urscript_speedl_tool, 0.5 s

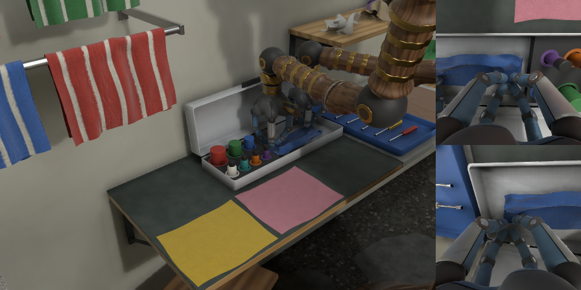R 292 717 1342, 6 97 25, -99 3 14, 12, tips 0 -15 179, 24 1 183, 0 16 179, -16 0 179. L 149 719 1210, 2 100 2, -14 2 -99, 15, tips 0 18 180, 16 0 179, 0 -16 179, -16 0 179. Base. Camera 1541, -2 52 86, 100 5 0

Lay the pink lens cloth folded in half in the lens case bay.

speedl(in_tool([-0.003, -0.002, -0.022, 0.00, 0.00, 0.00]), a=5) # right
rq_move(240) # right
set_thumb([0.000, 0.000, 0.000]) # right
set_index([-0.015, 0.000, -0.007]) # right
set_middle([0.000, 0.000, 0.000]) # right
set_ring([0.000, 0.000, 0.000]) # right
speedl(in_tool([0.003, -0.002, -0.022, 0.00, 0.00, 0.00]), a=5) # left
rq_move(238) # left
set_thumb([0.000, 0.000, 0.000]) # left
set_index([0.000, 0.000, 0.000]) # left
set_middle([0.000, 0.000, 0.000]) # left
set_ring([0.000, 0.000, 0.000]) # left
set_base([0.000, 0.000, 0.000])
